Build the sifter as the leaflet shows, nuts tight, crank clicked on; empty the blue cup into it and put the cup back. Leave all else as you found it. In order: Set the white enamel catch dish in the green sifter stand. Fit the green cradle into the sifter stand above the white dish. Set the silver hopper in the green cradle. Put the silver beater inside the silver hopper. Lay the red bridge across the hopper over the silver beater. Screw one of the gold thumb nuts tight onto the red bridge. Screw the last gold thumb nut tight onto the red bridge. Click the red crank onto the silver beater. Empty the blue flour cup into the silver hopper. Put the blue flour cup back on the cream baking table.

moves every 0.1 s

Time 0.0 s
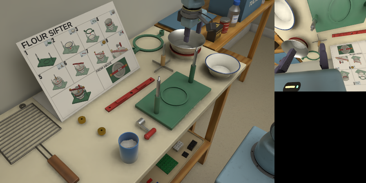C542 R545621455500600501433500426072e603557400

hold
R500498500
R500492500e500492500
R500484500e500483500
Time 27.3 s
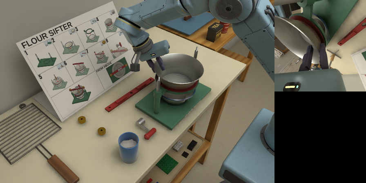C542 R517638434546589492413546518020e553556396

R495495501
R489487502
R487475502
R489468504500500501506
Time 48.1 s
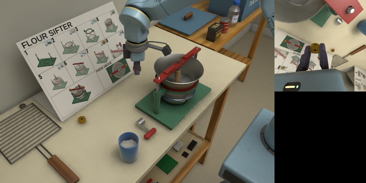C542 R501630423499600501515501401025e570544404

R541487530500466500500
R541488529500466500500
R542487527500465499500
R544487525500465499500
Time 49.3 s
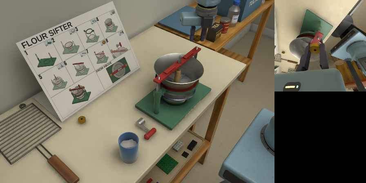C542 R556618451499600500600501503025e609530401

R509514504500493500500
R501510501
hold
R500500500
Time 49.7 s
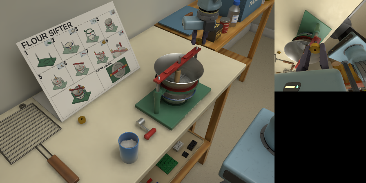C542 R557622451499600500600501506025e609530403

hold
R500500499
R499503499
R499506498500499500500
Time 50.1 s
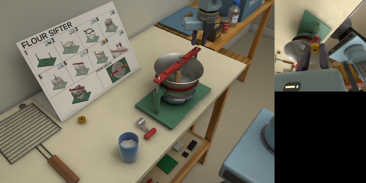C542 R557622451499600500600501506025e609530403

R499508499
R499507499
R500506500
R500505500500502500500
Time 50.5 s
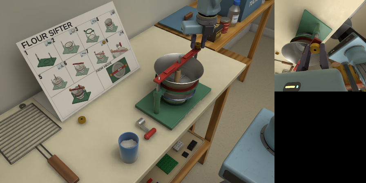C542 R557625451499600500600501507025e608531404

R500503499500514500500
R500501496500529499500
R499501495500541499500
R498501495500547499500
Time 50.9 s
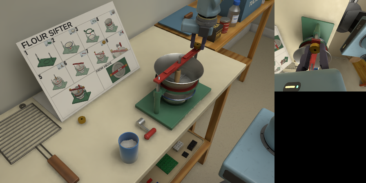C542 R556626449499600500592501460025e607531403

R497501495500549499500
R497501496500549500500
R496501496499549500500
R495501497499550499500
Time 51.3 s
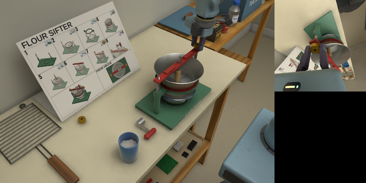C542 R555626448499600501541501409025e606531402

R495501498499551499500
R495501499499550500500
R495501499499550500500
R495501500499551499500
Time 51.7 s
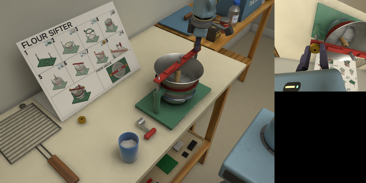C542 R552626448499600501468501405025e604531401

R495501501499552500500
R496501502499551500500
R497501503499551500500
R497501503499552500500
